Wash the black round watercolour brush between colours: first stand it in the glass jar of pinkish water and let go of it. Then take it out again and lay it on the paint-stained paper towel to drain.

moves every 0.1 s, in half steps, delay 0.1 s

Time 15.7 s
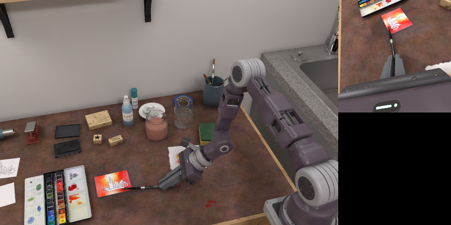C541 R493742438429571495493500600006e552635448

hold
R500472504502500499500
R502442508507498501500
R503416521523490502500
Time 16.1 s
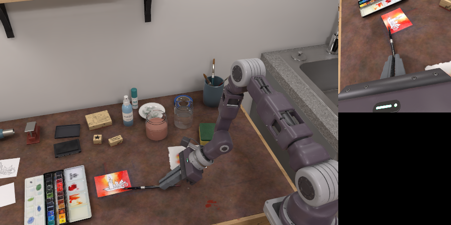C541 R493740438429571495493500600006e552633448

R505410533542482504500
R507408548553478504500
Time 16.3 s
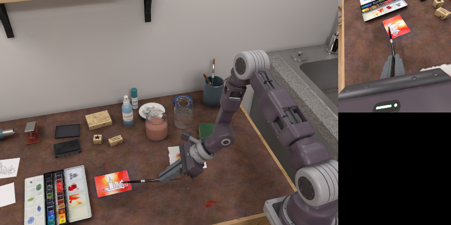C541 R494732440429571498490493599006e553625445

R510412557556478502500
R511416566557480499500
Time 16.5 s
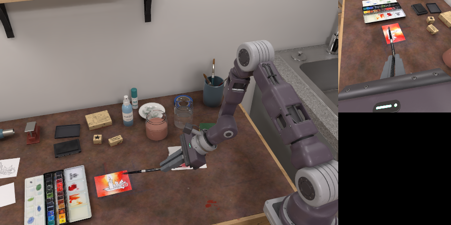C541 R495723444428570505483476596006e553616441

R514420575557480495500
R514426582557480490500
